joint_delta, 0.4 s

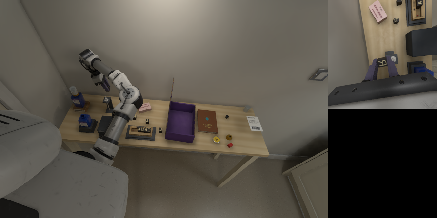R joints 13 106 -91 79 -85 104 -44, 780 214 194, 8 -25 -96, -95 -31 0, 25. Torso joints 665. Base. Camera 138 -285 927, 62 13 -78, 27 -96 6

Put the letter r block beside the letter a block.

R540525486530566508676475 B500500500
